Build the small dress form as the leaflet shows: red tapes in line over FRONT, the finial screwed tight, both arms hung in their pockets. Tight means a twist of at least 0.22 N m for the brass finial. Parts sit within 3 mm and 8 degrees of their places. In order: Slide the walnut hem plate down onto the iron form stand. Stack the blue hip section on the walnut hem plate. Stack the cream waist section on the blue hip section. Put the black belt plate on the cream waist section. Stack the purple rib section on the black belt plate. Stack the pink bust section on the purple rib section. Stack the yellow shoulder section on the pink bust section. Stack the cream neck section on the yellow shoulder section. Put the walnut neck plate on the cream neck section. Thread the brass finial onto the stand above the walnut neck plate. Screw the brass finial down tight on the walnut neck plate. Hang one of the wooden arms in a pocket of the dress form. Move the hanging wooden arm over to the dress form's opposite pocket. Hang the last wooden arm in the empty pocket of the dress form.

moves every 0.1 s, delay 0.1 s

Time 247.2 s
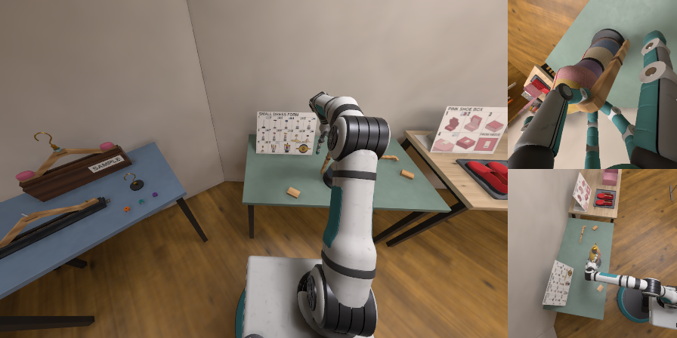C549 R605638418558581499502499600021t500482646i602467638m510516646r490515646l398467638e556558321

Ri493502504l505502503
Ri493502504r502493497l506502503
hold
Ri495502503l505502502
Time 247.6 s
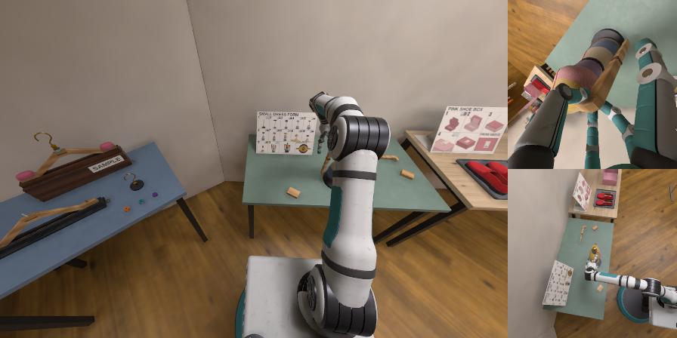C549 R605638418558581499502499600021t500482647i594469643m510515646r490515646l405469642e556558321

Ri496501502l505502502
hold
hold
R500498499500500498500
R500496499500500497500
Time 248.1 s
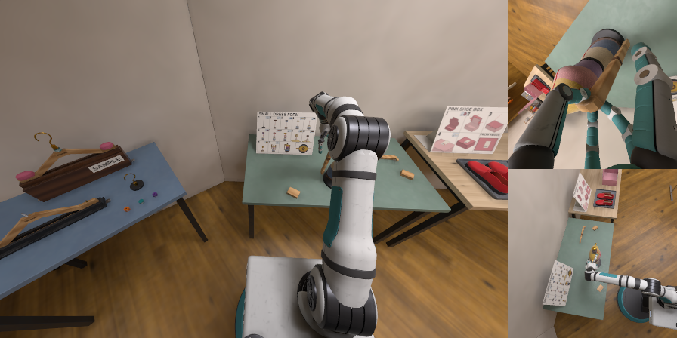C549 R605638418558581499502499600021t500482647i590471645m510515646r490515646l411471645e556558321

R500492499
R500489498
R500487498t500510495i499500500m499493497r501492497
R500487499
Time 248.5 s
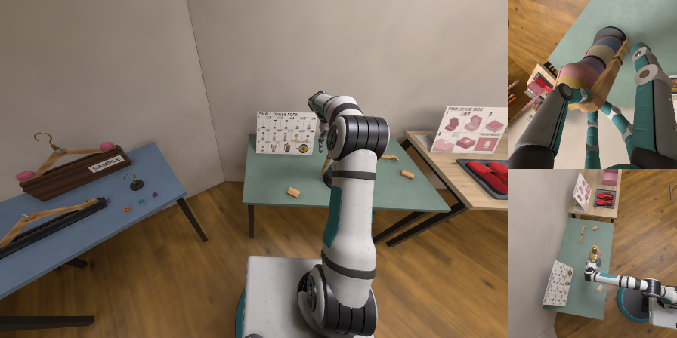C549 R605636418560580499502499600021t500482647i590471645m510515646r490515646l411471645e555558321

R500487499
R500489499
R501493499
hold
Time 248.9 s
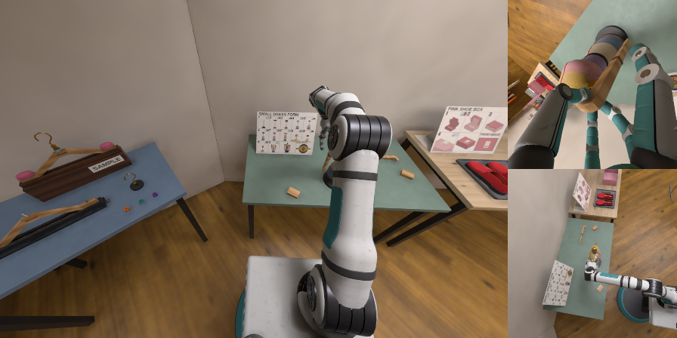C549 R605631418560580499502499600021t500482647i589471645m510515646r489515646l411471645e555557320

hold
hold
hold
R500490499t500514493i501500500m497490496r503489495l499500500
R500482498t500515492m496489495r504488494
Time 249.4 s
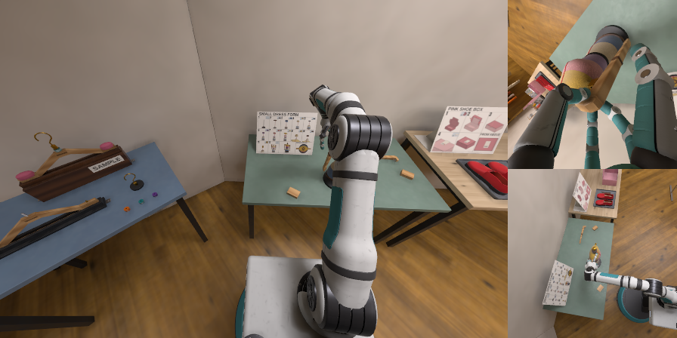C549 R605631418560580499502499600021t500482647i589471645m510515646r489515646l411471645e555557320

R496479491500502500500l500500501
R492484483499506500500t500515491i499500500r503488494
R486495473499510501500
R481509464499513501500l501500500
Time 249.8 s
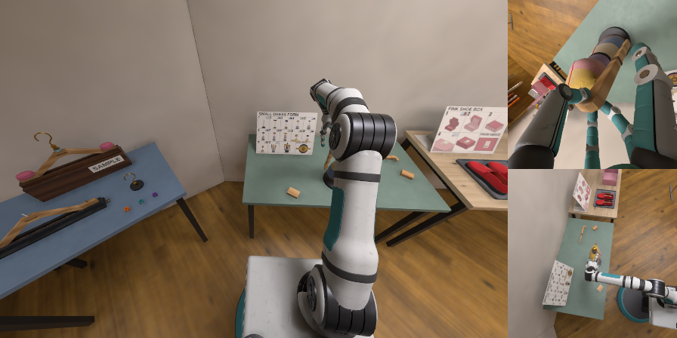C549 R603624415560580497506499600020t500482647i590471645m510515646r490514646l410471645e554554317

R479518455499516501500m497489495l500500499
R479522451500518501500
R480523449500519501500
R480522448501521501500
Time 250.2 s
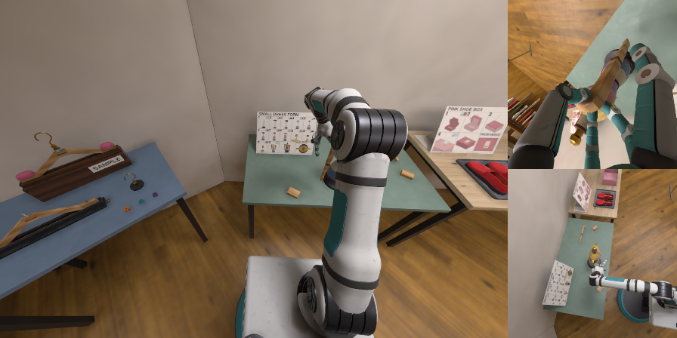C549 R595630397557580484528500596020t500482646i589471645m510515646r489514646l411471645e551548311

R482521447502524502500
R484520447503527502500
R486518449504530503500
R486516452504532503500
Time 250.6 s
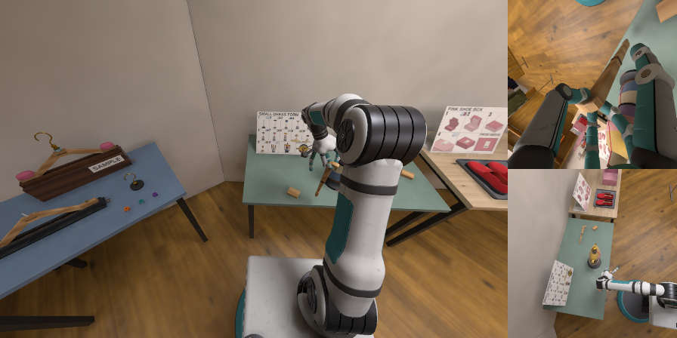C549 R586640375548582468558498581020t500482646i589471645m510515646r489514646l410471644e550542304

R488513457504534503500
R489510463504534503500
R489506469504534503500
R489504473503534503500
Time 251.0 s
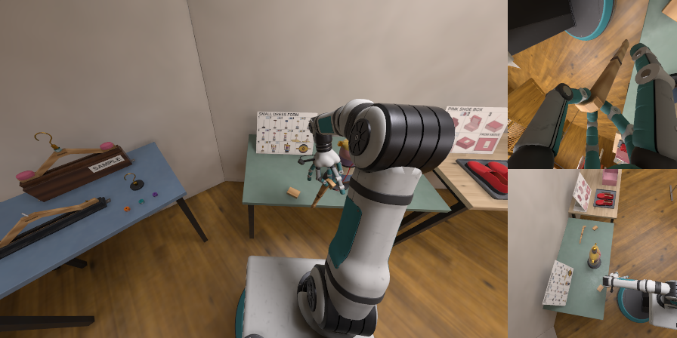C549 R580646356526586456589496545020t500482646i589471645m510515646r489514646l410471644e552539297

R490502476502534503500
R490500478502534503500
R490497481501533502500m498489494r502488494l501500501
R491495483501533502500
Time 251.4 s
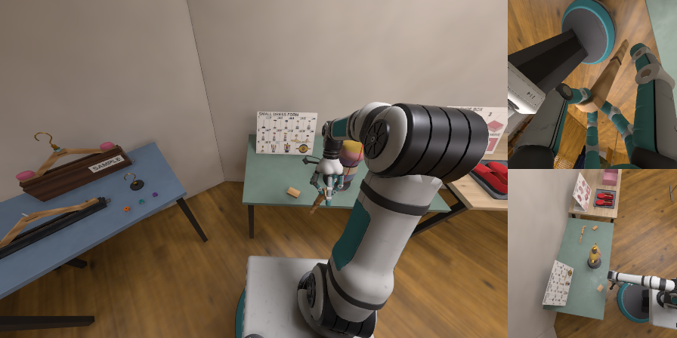C549 R574648346500588453600498496020t500482646i589471645m510515646r489514646l410471644e555536292

R491494485500533502500
R492492486499533503500
R492490487499533503500
R493488488499534503500
